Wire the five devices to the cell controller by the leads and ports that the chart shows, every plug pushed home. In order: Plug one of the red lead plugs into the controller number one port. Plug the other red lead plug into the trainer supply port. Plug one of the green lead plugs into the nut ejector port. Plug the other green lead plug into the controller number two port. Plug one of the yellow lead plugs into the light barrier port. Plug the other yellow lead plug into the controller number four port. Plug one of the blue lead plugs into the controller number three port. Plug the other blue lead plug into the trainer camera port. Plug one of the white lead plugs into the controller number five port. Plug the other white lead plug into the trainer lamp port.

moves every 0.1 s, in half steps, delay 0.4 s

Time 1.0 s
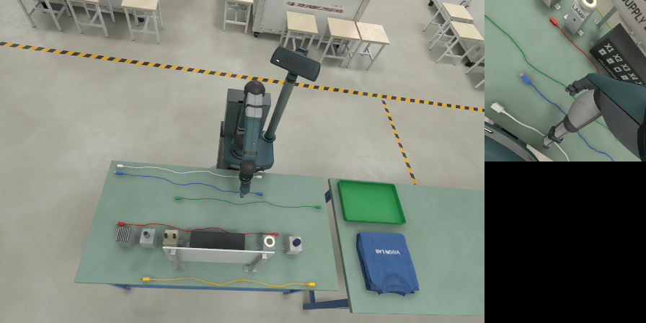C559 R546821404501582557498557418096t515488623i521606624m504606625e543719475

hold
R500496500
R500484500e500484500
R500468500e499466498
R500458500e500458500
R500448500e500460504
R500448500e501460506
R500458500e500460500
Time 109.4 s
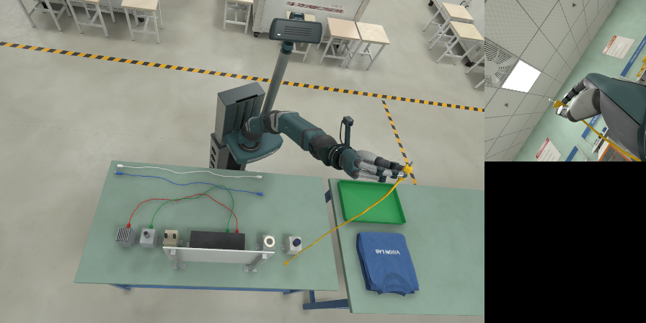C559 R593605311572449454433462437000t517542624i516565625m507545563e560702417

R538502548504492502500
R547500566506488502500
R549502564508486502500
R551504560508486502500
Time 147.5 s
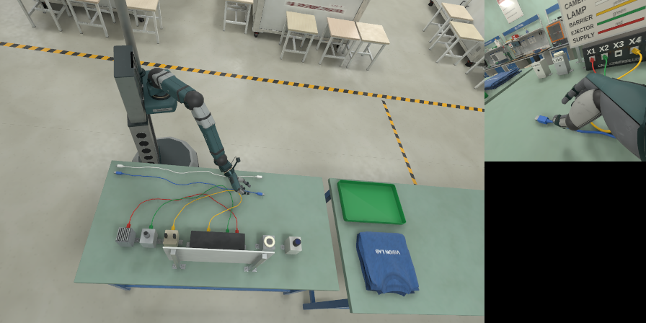C559 R555842405585552492490500401017t514525624i515570625m506544574e472750480

R551524497
R544526496500496500500
R538530498500496500500
R526530498
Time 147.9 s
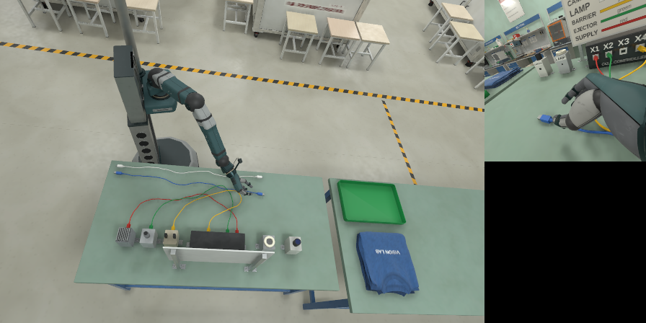C559 R559843405585552493492500400017t514525624i515570625m506544574e474754480

R514524499
R506512499
hold
R500502500498500500500t500499500
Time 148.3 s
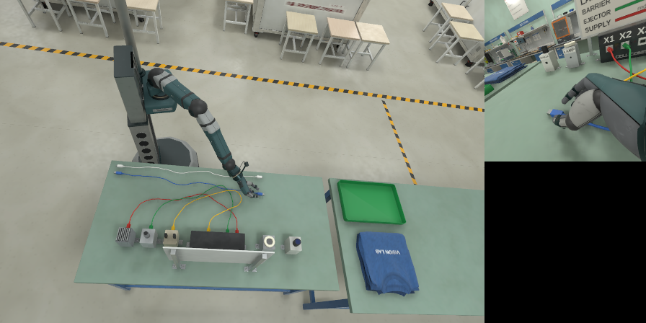C559 R570850404585552496495500400017t514525624i515570625m506544574e477766481

hold
R500500500500500500500
Rt499504500i500495500
hold
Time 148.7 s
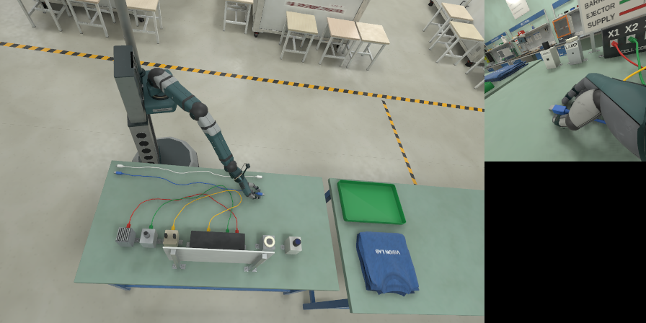C559 R572853404586551497496501400017t515525624i515570625m506544574e478771481

Ri500495500
Rt499504500i500495500
Rt499504500i500495500
Rt499504500i500495500
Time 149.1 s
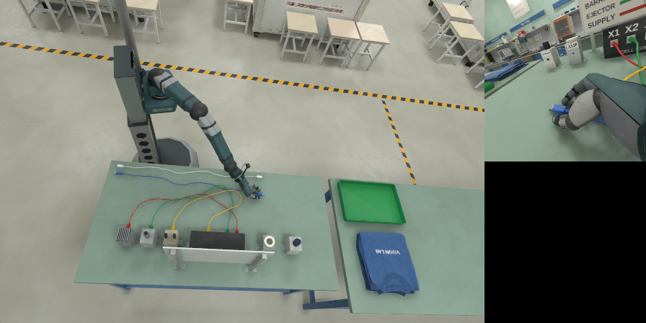C559 R572853404586552496496500400015t516526624i515568625m506544574e478771481

Rt499505500i500495500
Rt500505500i501495500
Rt500506498i501494498
Rt501518493i503482492m500500498
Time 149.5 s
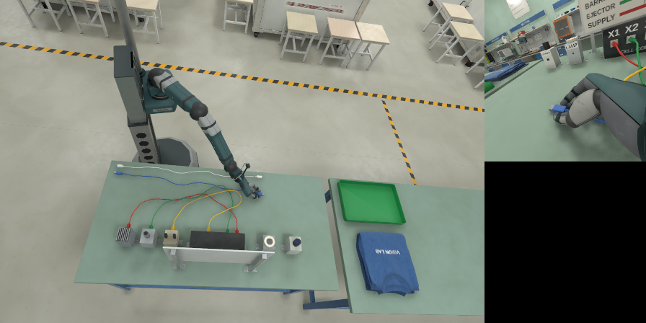C559 R572853404586552496496500400007t516530624i516562626m506544574e478771481

Rt501520492i503480491m500500497
Rt501516494i503485494
R500496498t501515495m500500497
R499472496m500500497
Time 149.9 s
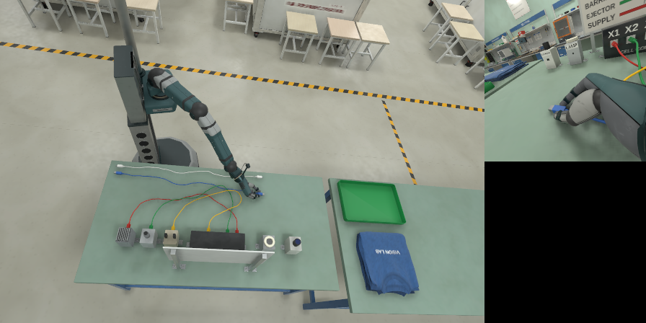C559 R572853404586552496496500400003t516533624i516558625m506544574e478771481

R498444492m500500497
R499430484500502500500
R500428473m500500497
R501430467500504500500
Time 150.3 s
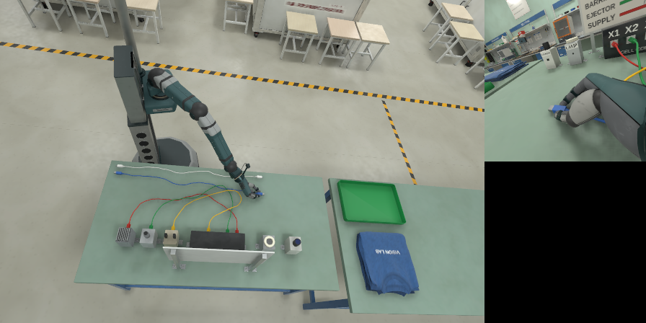C559 R572852404586552496496500400003t516534624i516558625m506544570e478771481

R500434463500504500500
R500438463500504500500t502515495m500500497
R499448467
R498466480500502500500
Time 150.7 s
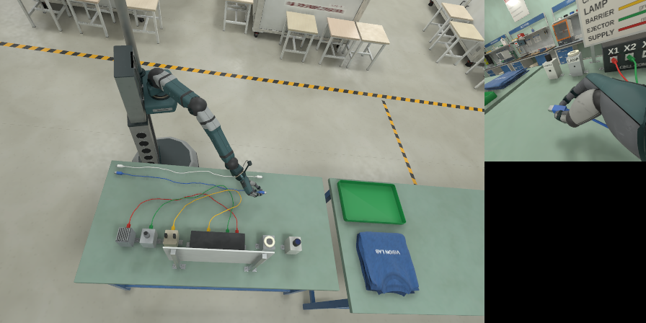C559 R572837399586551495494500400003t515534624i517558625m507544567e477761481

R498488492m500501498
hold
R500502500
hold
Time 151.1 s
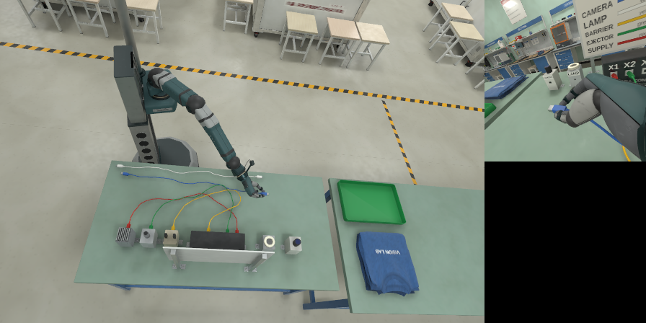C559 R571824392585551493491500400003t515534624i517558625m507544564e474756480

hold
hold
R498502500
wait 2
Rt503515495
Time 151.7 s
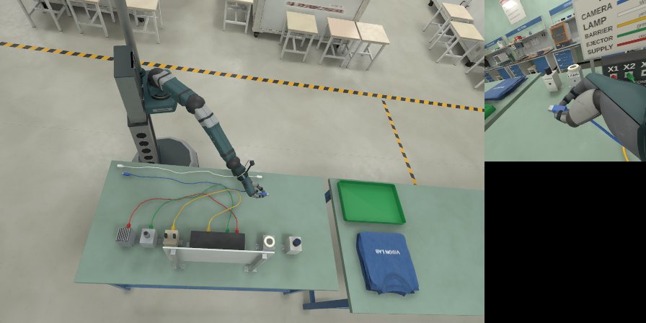C559 R571824392585551493491500400003t515534624i517558625m507545562e474757480

hold
hold
hold
hold
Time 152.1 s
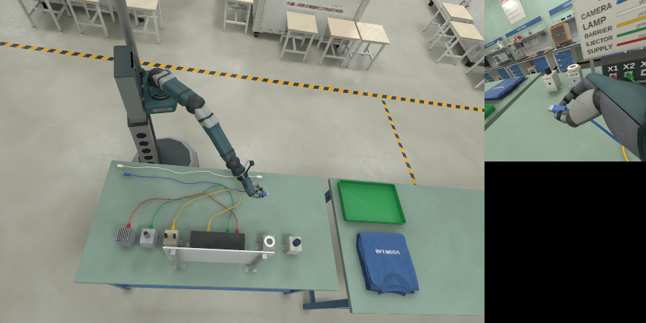C559 R571824392585551493491500400003t516533624i517558625m507545562e474757480

hold
R477494478496504501500
R451490455494506501500
R429488440492510500500
R416488435492512500500
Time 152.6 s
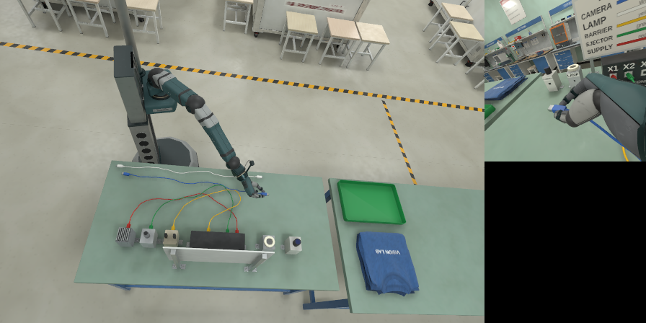C559 R571824392585551493491500400003t516533624i517558625m507545562e474757480

R402488438492514502500
R394490448492514502500
R387492461492514502500
R384496474493514504500t503517494i502484494
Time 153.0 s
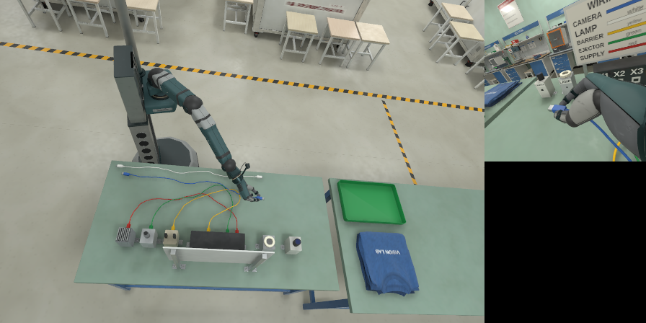C559 R559822381585551485486495401003t516533624i517558625m507545562e468754475

R380498487493514504500
R381500498495514503500t503521493i503481492
R382500502495514503500t503523491i504477490
R382500505495514503500t503526489i504474487
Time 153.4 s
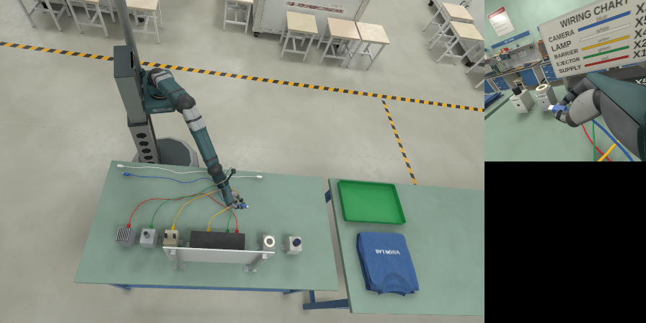C559 R539821371582551475477490403003t516533624i517558625m507545562e461749472

R382500505495514503500t504529487i505470485
R382500505497516503500t504532484i507468482
R380500506496516501500
R382502505495516503500
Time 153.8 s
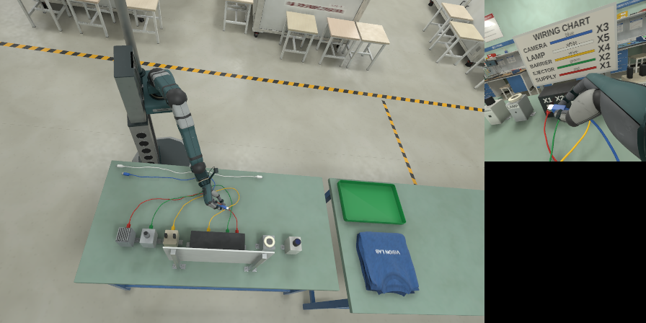C559 R510820370577551463466484407002t517534624i516558625m507545562e449737471

R388502504495516503500t503531485
R396500502497516503500
R415500502498512502500
R435502502498510502500
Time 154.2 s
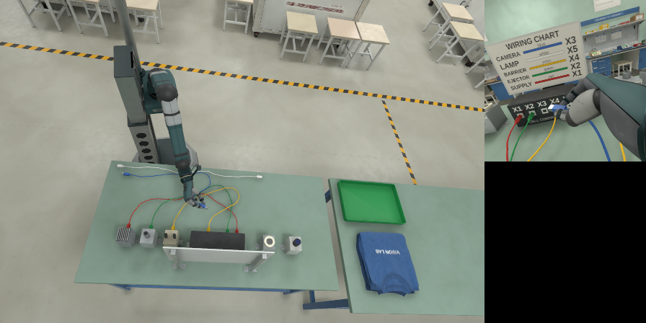C559 R486820370573551453457481412002t518535624i516558625m507545562e441732471

R463500500t502528487i506470485
R485500499t501522491i504477489
Rt500514495i503484493m500501499
R500500500500500500500t500513496i502484494
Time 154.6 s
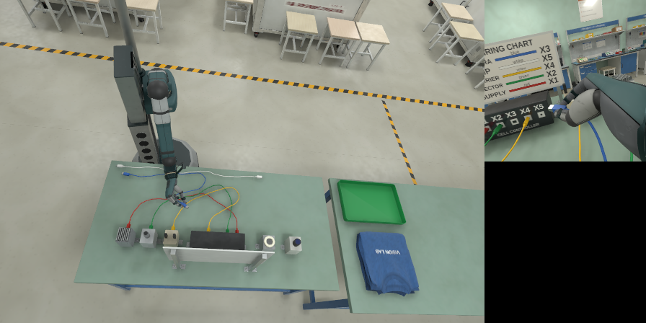C559 R464820371566551444448477418002t518535624i516558625m507545562e432729470

hold
Ri502485494m500499501
hold
R500498500
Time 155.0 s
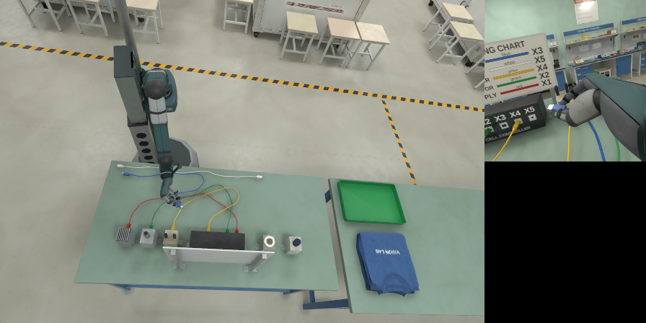C559 R459820371564551442446476419002t517535624i518559625m507545562e430728470

hold
Rt502516495i502486495
hold
hold
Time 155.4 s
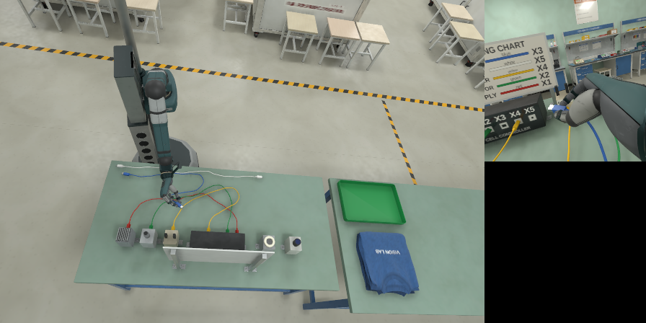C559 R459820371564551442446476419003t516533624i516558625m507545562e430728470

hold
hold
hold
hold
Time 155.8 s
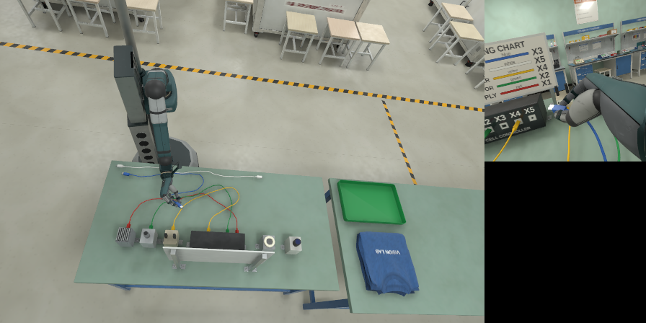C559 R459820371564551442446476419003t516534624i516558625m507545562e430728470

B504500499
B509500497
B515500495
B522500493
B528500491
B533500489
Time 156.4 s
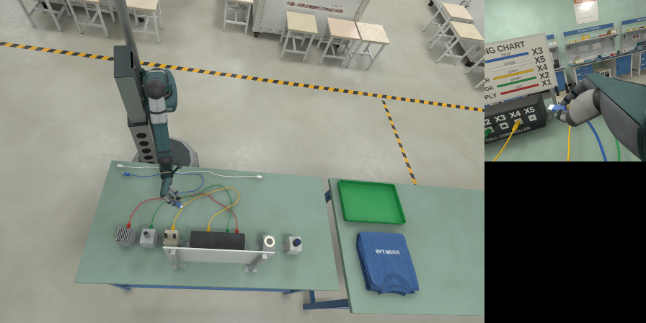C559 R459820371564551442446476419003t516534624i516558625m507545562e431728470

B538500487
B544499485
B549499483
B554499483
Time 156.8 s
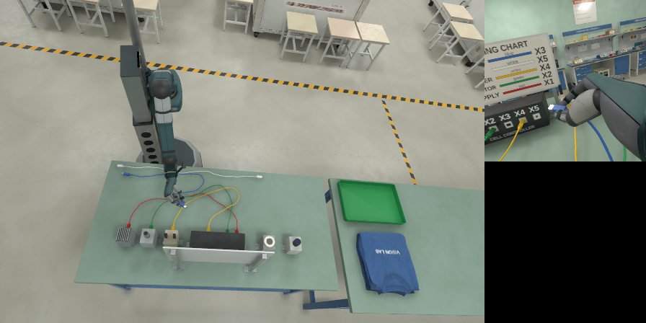C559 R465820372563551441444476420003t516534624i516558625m507545562e438728472

B557499482
B560499480
B564499479
B567499477
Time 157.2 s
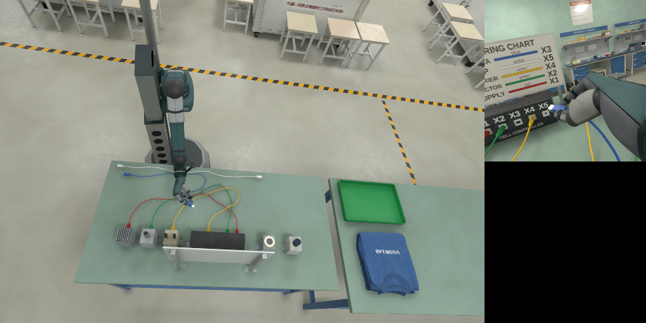C559 R476820373560551438441476423003t516534624i516558625m507545562e454728474

B569498476
R497500499 B570498476
B572498477
B573498477
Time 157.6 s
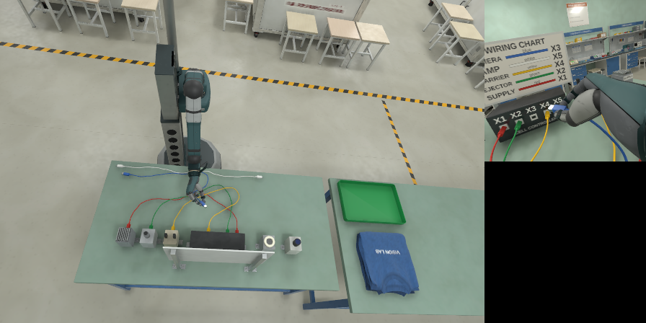C559 R494820374556551434436476427003t516534624i516558625m507545562e482728477

B573498476
B571498477
B571498477
B570499478
